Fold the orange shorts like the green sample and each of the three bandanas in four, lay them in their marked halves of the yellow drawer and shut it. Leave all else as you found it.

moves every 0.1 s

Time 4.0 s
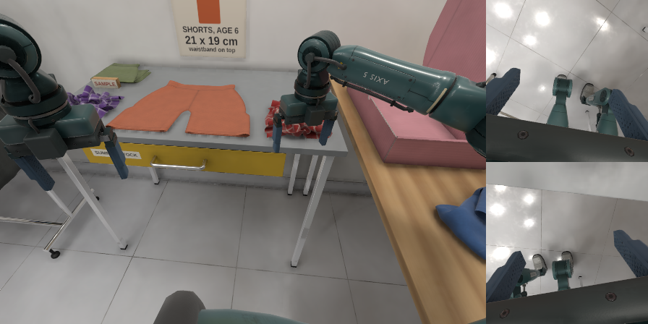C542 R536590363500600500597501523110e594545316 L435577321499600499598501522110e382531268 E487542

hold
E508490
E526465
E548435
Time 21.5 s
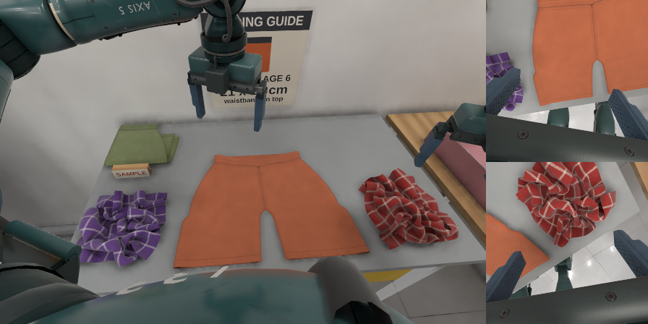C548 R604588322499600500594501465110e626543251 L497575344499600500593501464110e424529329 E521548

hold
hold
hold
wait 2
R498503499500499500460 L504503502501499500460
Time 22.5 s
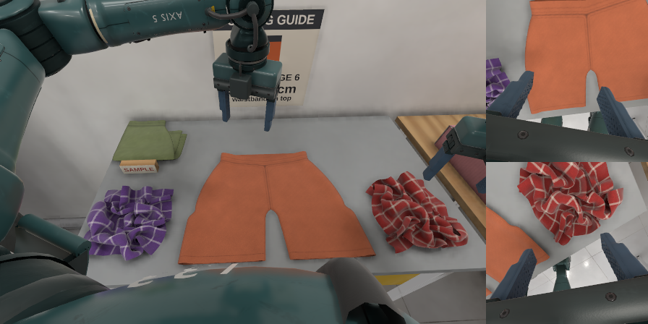C548 R602592319499600500594501467081e626544248 L504579348499600502594501466080e430530332 E522548

R486514494500495500466 L522520513503495499466
R485515494500495500500 L522521514503495499500
R485515494500495500500 L522521514504495499500
R485515494500495500500 L522521513504495499500
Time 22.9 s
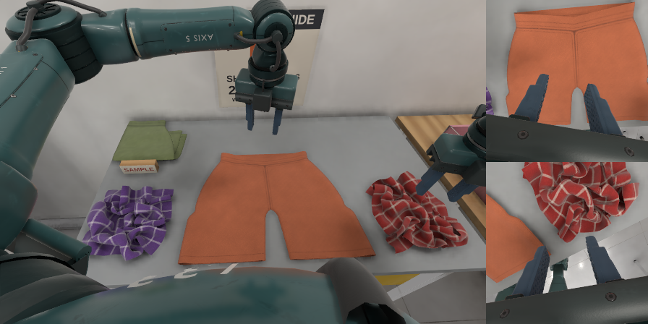C548 R595599316500600500597500475047e626547248 L515589354500600507597502474046e439534334 E522548

R485515494500495500500 L522520513503494499500
R485515494500494500500 L522521514503494499500
R485515494500494500500 L522521514504495499500
R486515494500495500500 L522521513504495499500
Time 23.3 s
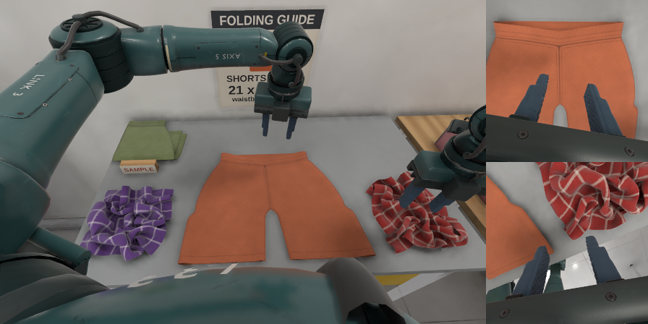C548 R589605313500600500599500483047e626550248 L524598359500599512598502482046e449538335 E522548

R485515494500495500500 L522520513503495499500
R484515493500495500500 L522521513503495499500
R485515494500495500500 L522521514504495499500
R485515494500494500500 L522521514504495499500
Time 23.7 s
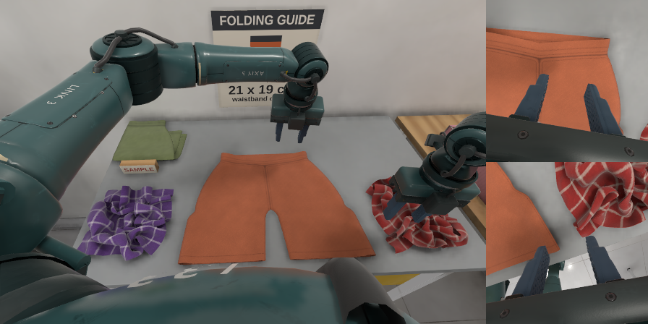C548 R582612310500600500600500490047e625553248 L533607365500599517599501490046e460542335 E522548

R485515494500494500500 L522520514504494499500
R485515493500495500500 L522521513503494499500
R486515493500495500500 L522521513503495499500
R486514494500495500500 L521520512503496499500
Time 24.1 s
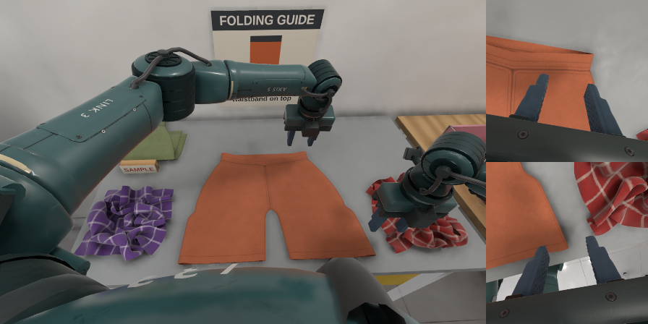C548 R576618308500600500600500498047e624556250 L543616371500598521600501498046e473548332 E522548

R487512495500495500500 L519517512503496499500
R490510496 L515514509503496500500
R494507497500498500500 L510510506
R497503499 L505505503501499500500
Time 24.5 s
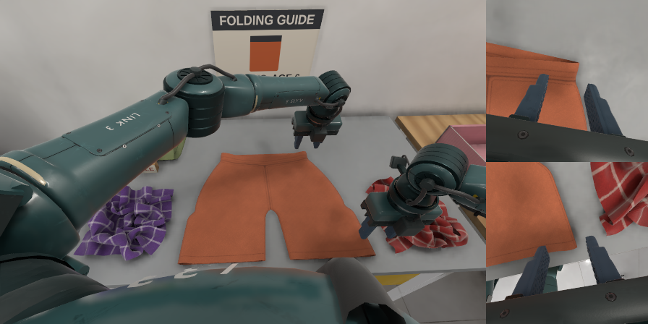C548 R572622306500600500600500503047e622558251 L548622374499597524600501503046e483552327 E522548

R498501500500499500500
hold
R500500500
L500500500
R500503500 L500503500
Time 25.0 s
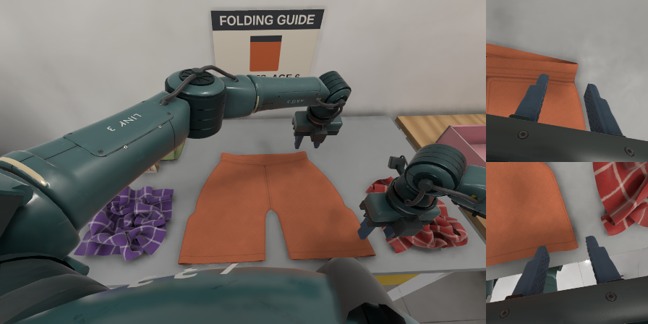C548 R572622306500600500600500503047e622559251 L549622374499597524600500503046e484552327 E522548

R500506499 L500506500
R500511498 L500511499
R500513498 L500514499
R499515498 L499515499
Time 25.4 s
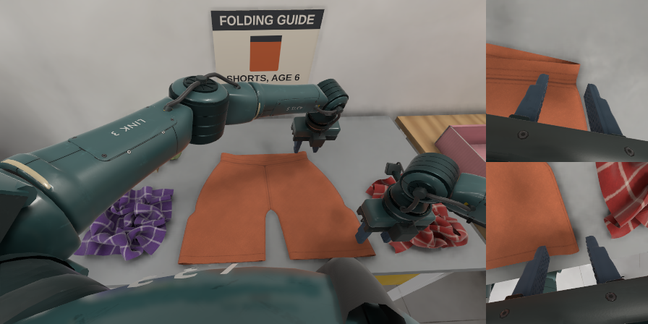C548 R572626306500600500600500503047e622560251 L548627374499597524600500503046e485554326 E522548

R499514498 L499514500501500499500
R499512498 L500512500
R500508499 L499509499
R500504500 L500504499
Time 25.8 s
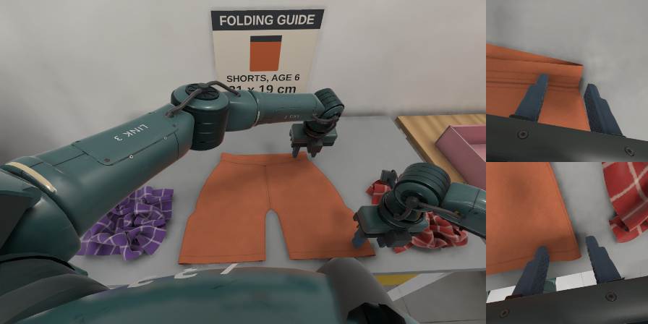C548 R571631305500600500600500503047e621563250 L548631373500597525600499503046e485557325 E522548

L500501500
R500500500499500500500
hold
R500500500
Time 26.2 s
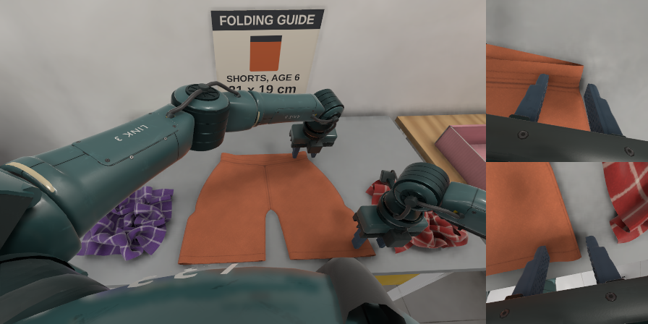C548 R571631305500600499600500503047e621563251 L548631374500597525600499503046e485557325 E522548

hold
R500501500 L500501501
R500503500 L500503501
R500504500 L500504501
R500504500 L500504501
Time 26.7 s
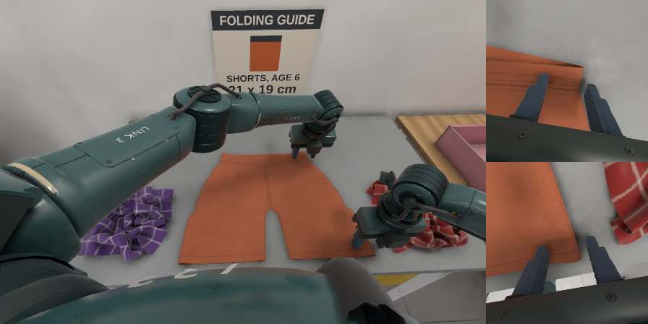C548 R571632305500600499600500503047e621563251 L548632374500597525600499503046e486557324 E522548

R500503500 L500503500
R500503499 L500503500
R500503499 L500504501
R500504500 L500504501
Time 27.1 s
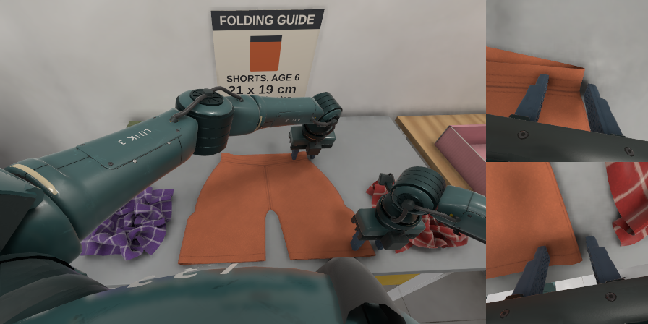C548 R571634305500600499600500503047e621564250 L548634374500597525600499503046e486558324 E522548

R500504500 L500504501
R500503500 L500503501
R500503500 L500503501
R500503500 L500503501
